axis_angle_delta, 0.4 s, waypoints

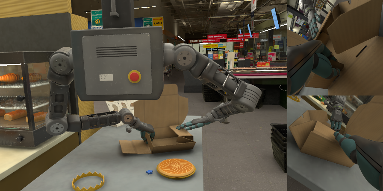R 404 -332 856, 2 31 -95, 5 95 31, 30, tips 55 104 74, 27 144 96, 5 154 102, -17 145 98. L 368 -70 843, 37 -4 -93, -19 98 -11, 0, tips 15 -39 124, 21 -53 125, 5 -52 125, -12 -53 121. Base. Camera -947 -169 1344, 98 9 -17, 8 -100 -4

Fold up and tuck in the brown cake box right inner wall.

right position: -0.2 0.0 -0.4; rotation: -0.99 0.04 0.11 1.6; gripper: 2.7; thumb: 0.0 0.0 -0.1; index: 0.0 0.0 0.0; middle: 0.0 -0.5 0.5; ring: 0.0 0.0 -0.1
left position: -0.1 0.1 -0.1; rotation: 0.18 0.98 -0.10 0.5; gripper: 1.3; thumb: 0.0 1.0 0.0; index: 0.0 -1.1 0.1; middle: 0.0 -0.7 -0.1; ring: 0.0 -1.1 0.0
base: 0.0 0.0 0.0
